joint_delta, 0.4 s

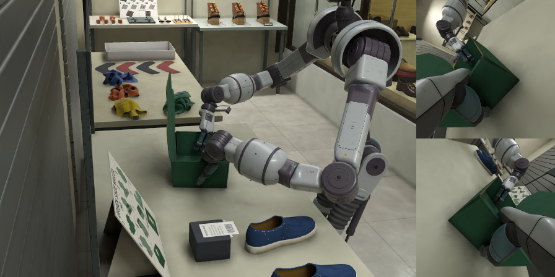R joints 38 51 -45 108 74 -49 -63, 597 -172 41, 37 4 -93, 1 100 4, 15, tips 22 43 151, 30 79 153, 6 78 153. L joints 30 40 -33 106 68 -59 -71, 606 141 33, 41 -5 -91, 6 100 -3, 7, tips 19 -44 152, 29 -71 153, 6 -73 154. Torso joints 544. Base. Camera 693 1938 945, -6 -92 -38, -100 5 3

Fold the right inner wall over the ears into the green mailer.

R502500500500498498502485t502524491i499483494m500490497 L494499501494502514482493t501497499i500502499m500500500
